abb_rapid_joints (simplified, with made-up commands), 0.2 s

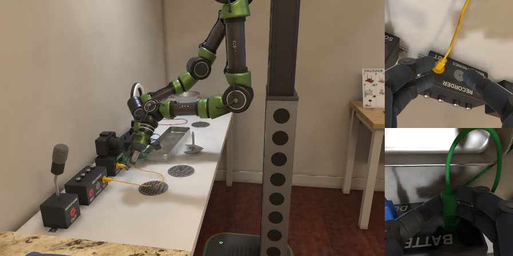R joints -26 25 43 -37 -82 -54, 558 -58 50, 12 5 -99, -4 100 5, 10, tips 0 -13 144, 12 14 146, -12 14 146. L joints -5 -12 96 -43 -79 -46, 471 277 115, 52 8 -85, -33 94 -12, 31, tips 0 24 145, 12 -24 146, -12 -24 147. Torso joints 816. Base. Camera -35 1378 653, 20 -93 -32, -98 -20 -3
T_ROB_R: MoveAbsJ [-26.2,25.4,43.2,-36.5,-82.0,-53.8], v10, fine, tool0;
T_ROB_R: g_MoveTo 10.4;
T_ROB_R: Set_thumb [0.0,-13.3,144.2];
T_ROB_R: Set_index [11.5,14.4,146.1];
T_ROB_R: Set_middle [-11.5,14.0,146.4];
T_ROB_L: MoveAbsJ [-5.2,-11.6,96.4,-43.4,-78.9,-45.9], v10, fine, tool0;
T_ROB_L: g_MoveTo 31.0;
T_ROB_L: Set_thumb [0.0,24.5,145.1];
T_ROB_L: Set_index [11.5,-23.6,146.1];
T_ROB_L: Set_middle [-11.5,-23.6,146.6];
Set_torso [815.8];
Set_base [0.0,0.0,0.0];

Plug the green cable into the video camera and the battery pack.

T_ROB_R: MoveAbsJ [-25.6,27.9,39.4,-36.9,-80.3,-53.0], v80, fine, tool0;
T_ROB_R: g_MoveTo 0.1;
T_ROB_R: Set_thumb [0.0,18.7,124.2];
T_ROB_R: Set_index [11.5,-13.1,132.1];
T_ROB_R: Set_middle [-11.5,-13.5,132.4];
T_ROB_L: MoveAbsJ [-5.2,-11.5,96.2,-43.4,-78.9,-45.9], v10, fine, tool0;
T_ROB_L: g_MoveTo 31.1;
T_ROB_L: Set_thumb [0.0,24.6,145.1];
T_ROB_L: Set_index [11.5,-23.7,146.0];
T_ROB_L: Set_middle [-11.5,-23.7,146.6];
Set_base [0.2,0.0,0.0];
